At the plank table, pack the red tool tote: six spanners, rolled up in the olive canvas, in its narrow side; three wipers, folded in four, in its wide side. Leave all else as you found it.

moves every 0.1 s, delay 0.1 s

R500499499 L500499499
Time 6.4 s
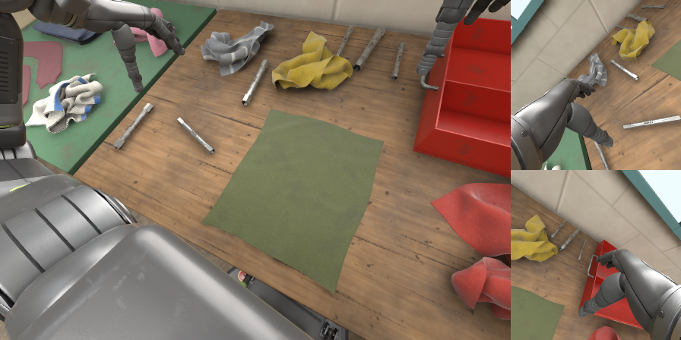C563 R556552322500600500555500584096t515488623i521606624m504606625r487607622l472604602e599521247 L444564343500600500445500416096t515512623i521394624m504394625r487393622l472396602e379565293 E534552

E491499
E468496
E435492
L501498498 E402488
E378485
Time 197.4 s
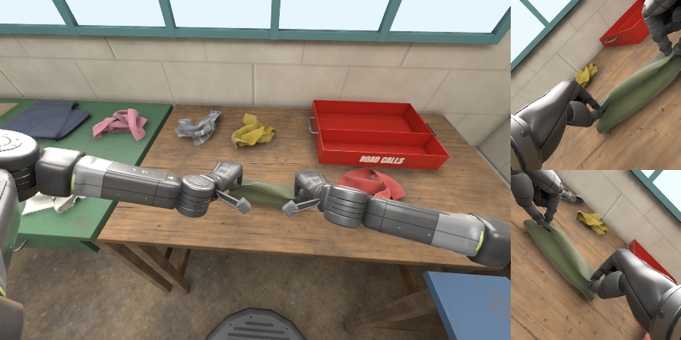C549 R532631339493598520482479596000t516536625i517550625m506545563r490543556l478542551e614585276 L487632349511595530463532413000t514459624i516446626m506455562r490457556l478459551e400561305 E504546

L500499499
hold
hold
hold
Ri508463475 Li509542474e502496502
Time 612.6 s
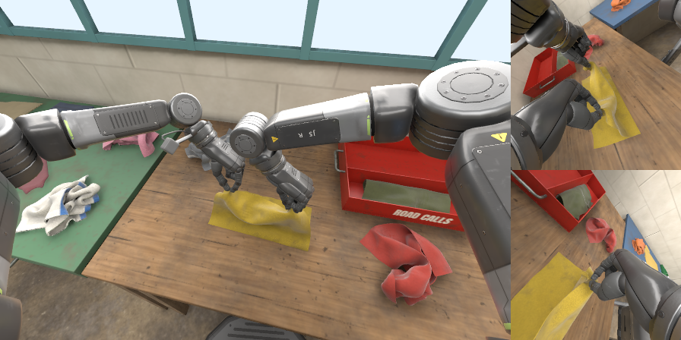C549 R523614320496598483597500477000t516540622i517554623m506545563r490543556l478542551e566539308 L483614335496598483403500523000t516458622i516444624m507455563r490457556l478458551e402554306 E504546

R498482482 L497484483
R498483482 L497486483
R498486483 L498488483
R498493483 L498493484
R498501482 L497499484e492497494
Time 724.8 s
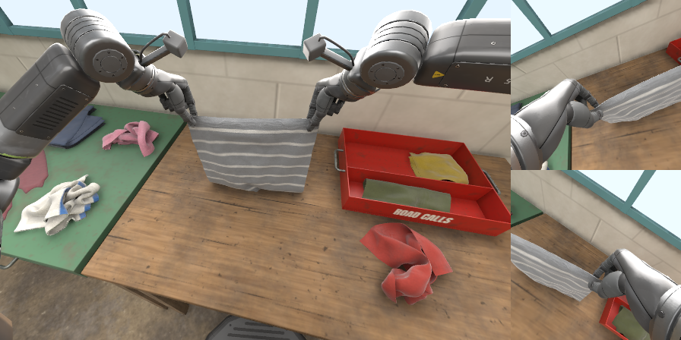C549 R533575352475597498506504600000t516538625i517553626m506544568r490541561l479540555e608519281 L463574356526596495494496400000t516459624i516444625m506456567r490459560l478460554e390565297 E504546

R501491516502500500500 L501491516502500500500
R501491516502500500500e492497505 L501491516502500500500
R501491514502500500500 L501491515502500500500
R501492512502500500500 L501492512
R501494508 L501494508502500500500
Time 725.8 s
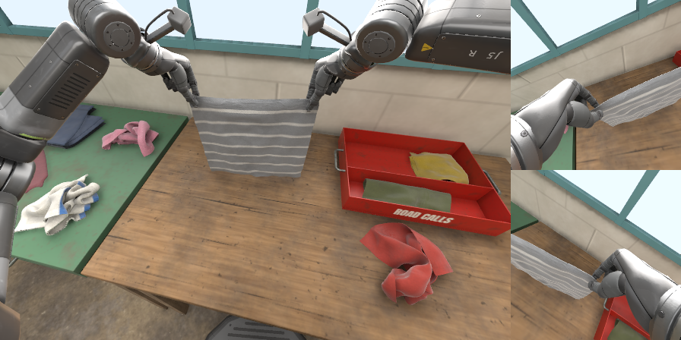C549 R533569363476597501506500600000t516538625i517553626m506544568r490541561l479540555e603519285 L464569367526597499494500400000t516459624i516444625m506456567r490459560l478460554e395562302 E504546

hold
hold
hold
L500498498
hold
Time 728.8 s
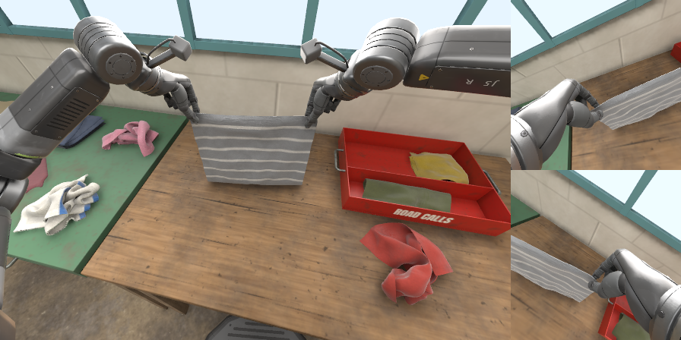C549 R533578357475597501506501600000t516538625i517553626m506544568r490541561l479540555e606521284 L463578361526597497494499400000t516459624i516444625m506456567r490459560l478460554e391567298 E504546

R499508484 L499508484
R500508484498500500500 L499508484498500500500e492500492
R500508483498500500500 L499508483498500500500
R499509482498500500500 L500508483497500501500
R499510482497500500500e504499496 L500509481497500501500
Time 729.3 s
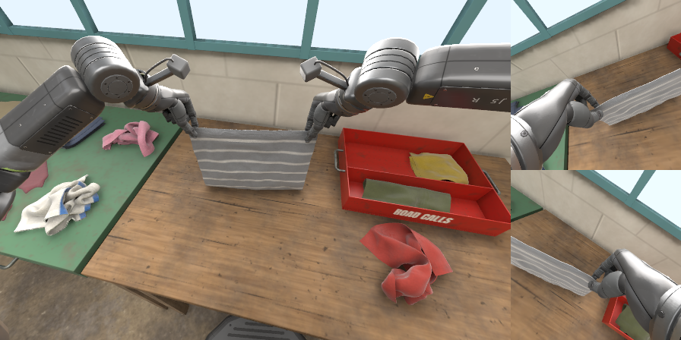C549 R533583349475597497506504600000t516538625i517553626m506544568r490541561l479540555e609522282 L463583353526596494494496400000t516459624i516444625m506456567r490459560l478460554e388568294 E504546

R500509482497500500500 L500509481497500500500
R500508482497500500500 L499508482497500500500
R499508481497500500500 L499508482
R500509482497500500500 L499509482498500500500
R500509482498500500500 L500509482497500500500
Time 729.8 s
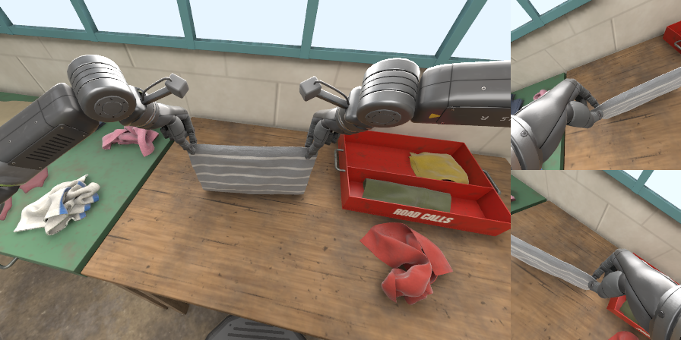C549 R532588340475597492506509599000t516538625i517553626m506544568r490541561l479540555e610522281 L462588344525596490494491401000t516459624i516444625m506456567r490459560l478460554e384569290 E504546

R499509482498500500500 L500508483497500500500
R499508483497500500500 L500508483497500500500
R500508484497500500500 L500508484497500500500
R500507486498500501500 L499507485
R500506488498500501500 L499506487498500500500
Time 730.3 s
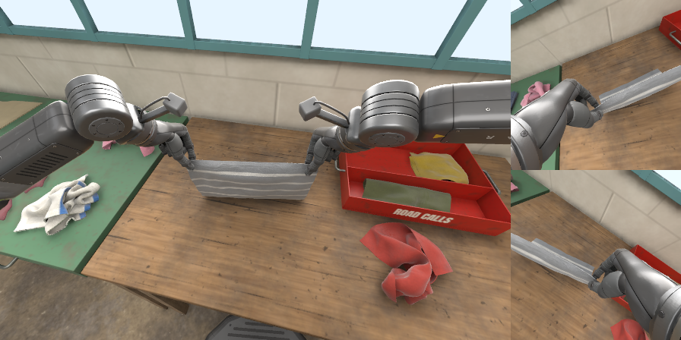C549 R532593331475596488506514599000t516538625i517553626m506544568r490541561l479540555e612524280 L462593335525596485494486401000t516459624i516444625m506456567r490459560l478460554e381571286 E504546

R500504491e500498499 L500504491
R500503493 L500503494
hold
hold
hold
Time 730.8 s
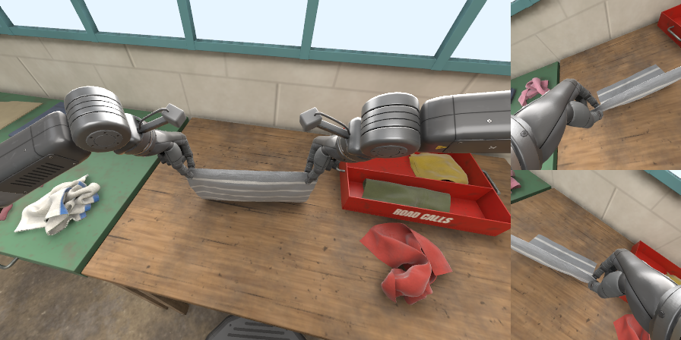C549 R531595328474596487506515599000t516538625i517553626m506544568r490541561l479540555e613524279 L462595332525595484494485401000t516459624i516444625m506456567r490459560l478460554e380571284 E504546

hold
hold
R500499499
hold
hold
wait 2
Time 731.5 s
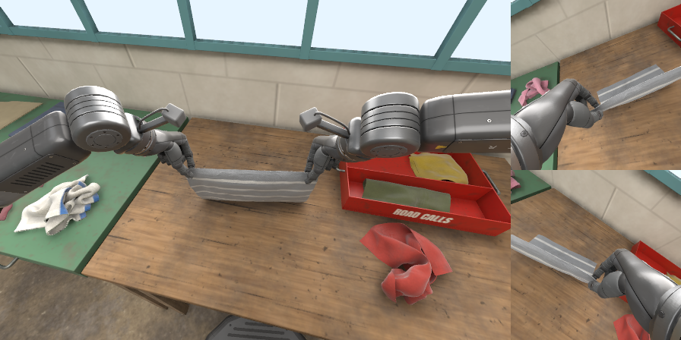C549 R531595328474596487506515599000t516538625i517553626m506544568r490541561l479540555e613524279 L462595332525595484494485401000t516459624i516444625m506456567r490459560l478460554e380571284 E504546

hold
R500499500
hold
R500499499
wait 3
R501501500499500500500 L501501500499500501500
R501504501 L501504501
R500509502498500500500 L501509502498500500500
R500513503497500500500 L501513504497500500500
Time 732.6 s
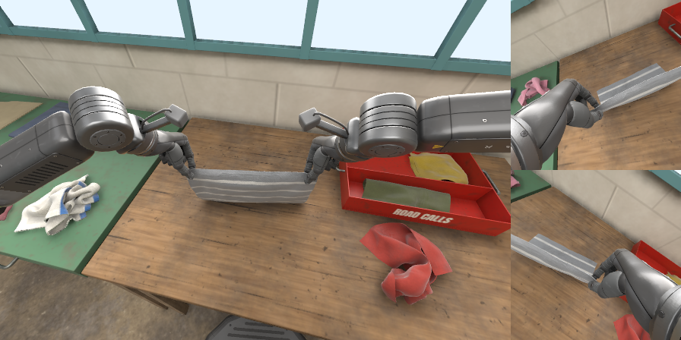C549 R531596329474596486506517598000t516538625i517553626m506544568r490541561l479540555e613525280 L462596333524595483495483402000t516459624i516444625m506456567r490459560l478460554e380572285 E504546

R501517505495500500500 L501516506495500500500
R502518508494500500500 L501518508494500500500
R501518509493500501500 L501519510493500500500
R501517511493500501500 L501517512493500501500
R502516512493500500500 L502516513492500501500
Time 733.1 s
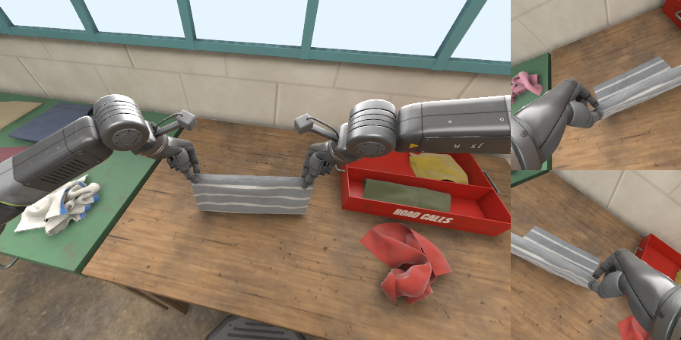C549 R531605332474593476506527596000t516538625i517553626m506544568r490541561l479540555e610529284 L462606336524593473494473404000t516459624i516444625m506456567r490459560l478460554e383575286 E504546

R502516513492500500500 L502516514492500500500
R501516513492500501500 L502515514492500500500
R501516513492500501500 L501515514492500501500
R502516513492500500500 L501516514492500501500
R502516513492500500500 L502516514492500500500
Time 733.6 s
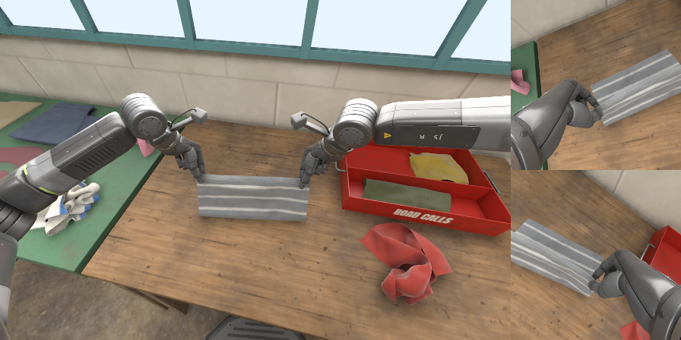C549 R532614339473588462505541591000t516538625i517553626m506544568r490541561l479540555e606535290 L463614344523588459495459409000t516459624i516444625m506456567r490459560l478460554e389579292 E504546

R502516513492500500500 L502516513492500500500
R502516513492500501500 L502516513492500501500
R501516512492500501500 L501516513492500501500
R501517512492500500500 L501516514492500501500
R502517512492500500500 L501517513492500500500
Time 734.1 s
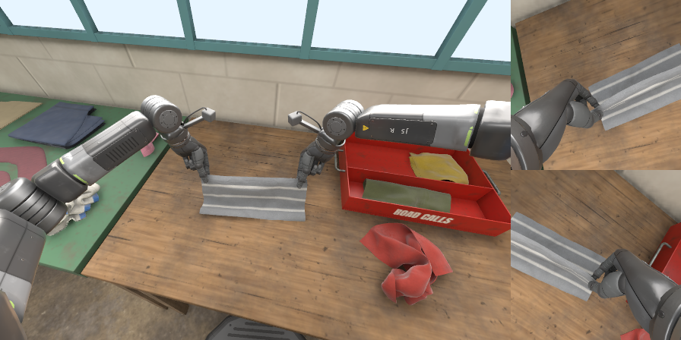C549 R533623345472581449504554584000t516538625i517553626m506544568r490541561l479540555e600543296 L463623351523581445495445417000t516460624i516444625m506456567r490459560l478460554e398581297 E504546

R502517512492500500500 L502518512492500500500
R501518511492501500500 L501518512493500501500
R501519510492500500500 L502517511493500501500
R501517508493500501500 L501516509494499501500
R501513507495500501500 L501514508495499500500
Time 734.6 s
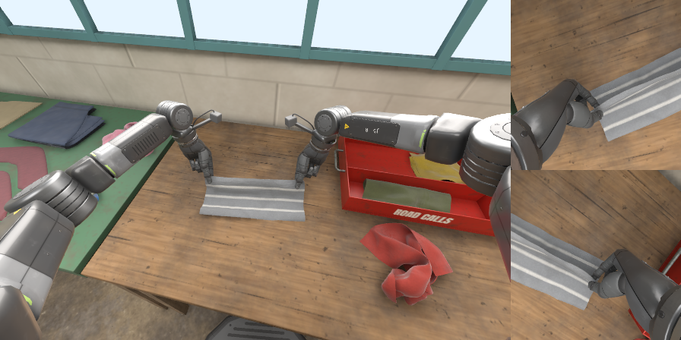C549 R533633351472572437504567574000t516538625i517553626m506544568r490541561l479540555e591553302 L464633357522572434495433426000t516460624i516444625m506456567r490459560l478460554e408583303 E504546

R501509505497500500500 L501509505496500500500
R501506503498500500500 L501505503497500500500
L500502501499500501500
hold
hold
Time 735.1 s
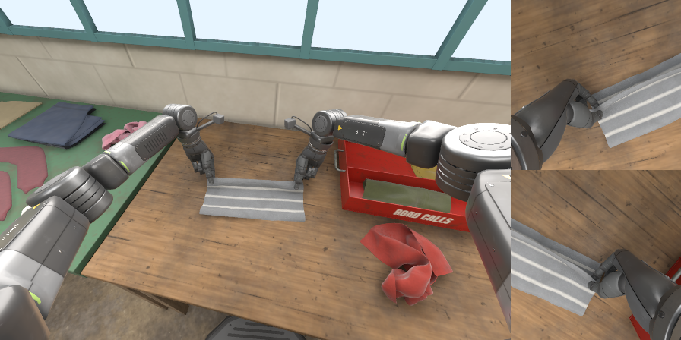C549 R534637353471569433504570571000t516538625i517553626m506544568r490541561l479540555e585559304 L464637359522568430496429430000t516460624i516444625m506456567r490459560l478460554e414584306 E504546

hold
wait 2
R500499499499500500500 Ll501500501
R500498498t499504499i500497499m500500502r500500501l500500501 L500498498t500499500i500501500m500500502r500500501l501500502
Rt499501499i499500499m500500504r500499503l500499503 Lt499503500i499498500m500502504r500501503l501501502
R501498498t499496500i499506500m500500506r500499505l500499504 L501498497t499506500i499496500m500501505r500502504l500502503
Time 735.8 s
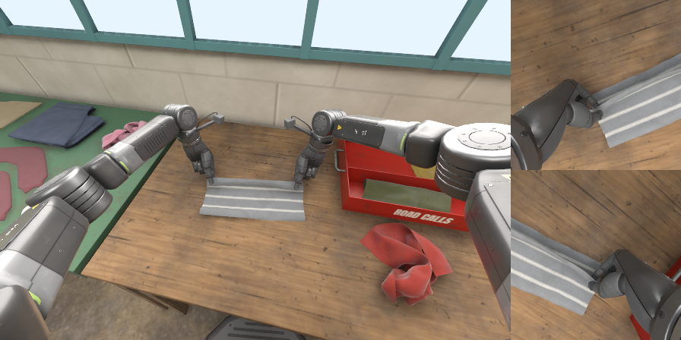C549 R534636353471568433504571570000t516538625i516553626m506544569r490541561l479540555e585559304 L464636359522569430496429429000t516460624i516444625m506456569r490459561l479460556e414584306 E504546

R501498498t500499500i500503500l500499504 L501497497i499497500m500500505
R500497498t500493500i499508500l500500502 Lt500507501i499495501m500500502r500500502l500500502
R500497498t500498500i500503500e499495501 L500497498t500504500m500500501e498496502
R500497497t500493500i499507500 L500497498t500506500i499495500r500499501
R500497497t500498500i500502500 L500497498t500502500i500498500l500499501
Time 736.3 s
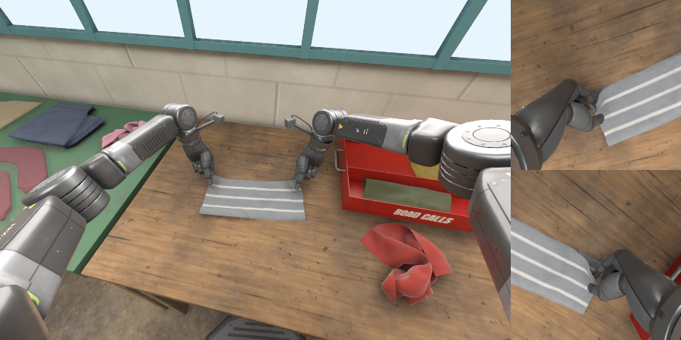C549 R534635352471568433504571571004t515534624i516560625m506544574r491540566l479539559e585558304 L464636358522568430496429429005t515468624i515438626m506457574r490460565l479461559e413583306 E504546

R500497499t500494500i499506500 L500497499t500505500i500495500
R501496501t500498500i500502500 L500496501t500502500i500497500
R501495505t500496500i499504500 L501495505t500503500i499496500
R501494508i500502500 L501494508
R500494510 L501493510i500499500
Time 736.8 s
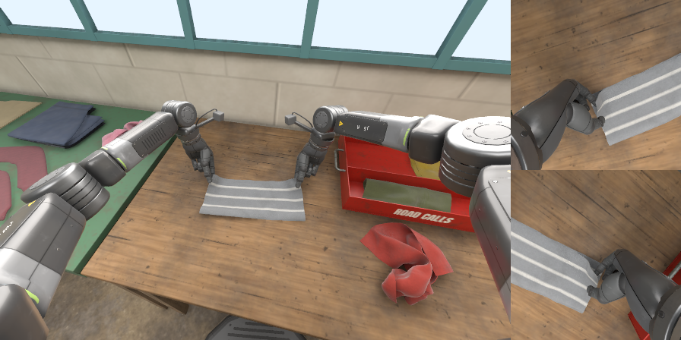C549 R534634354471568433504571570012t515528624i515566625m506544574r491540566l479539559e585556304 L464634360522568430496429429013t515473624i515433625m506457574r490460566l479461560e414582307 E504546

R501491511i500501500 L501491511
R501487510 L501487510
R501483509 L501483509
R501480507 L501480508
R500480506 L501480506
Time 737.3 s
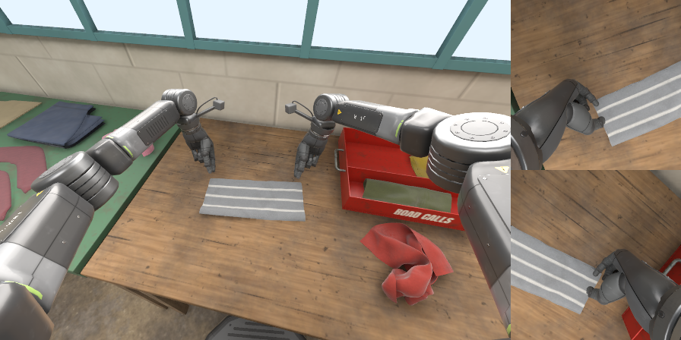C549 R534628359471568433504571570014t515527624i515567625m506544574r491540566l479539559e581556305 L465628365522568430496429429013t515473624i515433625m506457574r490460566l479461560e419578310 E504546

R500484504 L501483504
R500489503 L500488502
R501494501 L500494501
hold
hold
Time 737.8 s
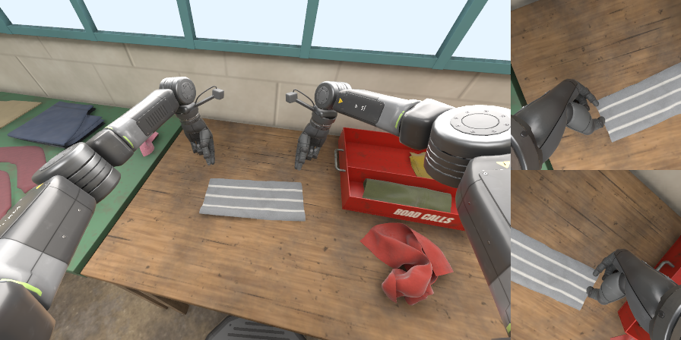C549 R534622361471568433504571570014t515527624i515567625m506544574r491540566l479539559e579553306 L465622367522568430496429429013t515473624i515433625m506457574r490460566l479461560e421574312 E504546

hold
hold
R500498497501502499500t500499500i500501500 L501498499501502499500i499499500
R499498495503504499500t500498500i500502500 L503498499502503498500t500502500i499498500
R498497491505507499500 L505497498503505498500i500498500
R497497488506509500500t500498500i499502500 L507497498504508497500t500503500i500498500
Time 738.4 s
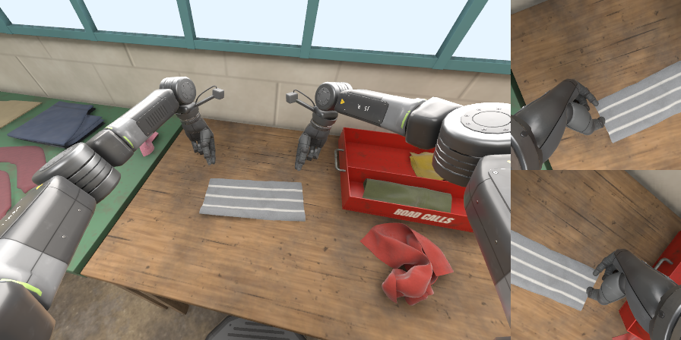C549 R534622360470570436507569572016t515526624i515568625m506544574r491540566l479539559e581552305 L466622367521569431493431428015t515474624i515432625m506457574r490460566l479461560e421574311 E504546

R496495486507512499500t500498500i499502500 L509496499506510496500i500498500
R495495484508514499500t500498500i500502500 L511496499507511495500t501502500i500497500
R494495483509514499500t500497500i500503500 L511495499507512495500t501503500i500497500
R494496482509514499500i500502500 L510495499507512495500t500502500
R494495482509515499500t500497500i500503500e510477491 L510495499508512494500t500503500i500497500
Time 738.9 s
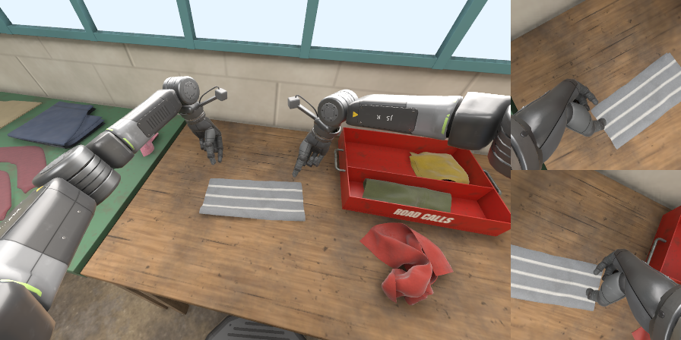C549 R531621354459579455526558577020t515522624i515571626m506544574r491540566l479539559e593544300 L470621368513575435473440425020t515478624i515428625m506457574r490460566l479461560e420575311 E504546

R494495482509515499500 L510496499507511494500
R494495482509515499500t501496500i500503500 L510495498507512495500t500503500i500497500
R494497482508515499500t501498500e503488495 L511497498507512495500
R493496483508515499500t500496500i500503500 L511495499508512494500t500504500i500497500
R493496483508515499500t500498500 L510496499507512494500t500502500
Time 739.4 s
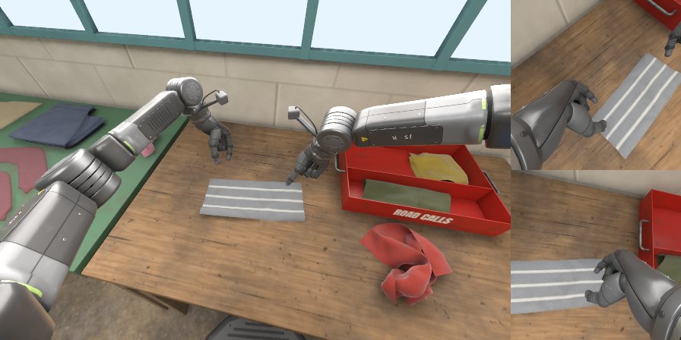C549 R527619346452585480547545576026t515519624i515575626m506544574r491540566l479539559e597533296 L476620368508582443452454426026t515481624i515425625m506457574r490460566l479461560e420577311 E504546

R492496484508515499500t500496500i500503500 L510495499506512495500t500504500i500497500
R491499484508515498500t500498500 L511498497506512495500t500502500
R489500486507516497500t500497500i500503500 L511500497505513494500t500503500i500497500
R487502489506516496500 L511502496503513494500
R485504491505516496500t500497500i500503500 L512504495502514494500t500503500i500497500
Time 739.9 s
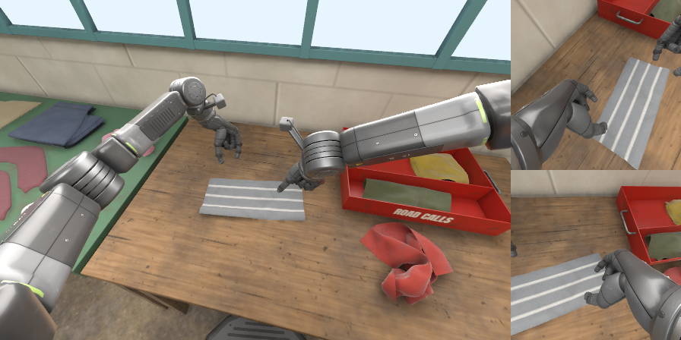C549 R522619340453588505568532566032t515514624i515579626m506544574r491540566l479539559e592529297 L481619368505587451432467435032t515486624i515421625m506457574r490460566l479461560e421579311 E504546

R483505492504516495500 L512506494502515493500
R483506493504516495500t500497500i500503500 L512507493501515493500t500503500i500498500
R482507493504516495500e464512514 L513506493501515493500i500498500
R483507493504516495500t500497500i500502500e467522513 L512506493501516494500t501503500i500498500e516499504
R483507493503516495500i500502500e469527512 L512506494501516494500i500498500e518496504
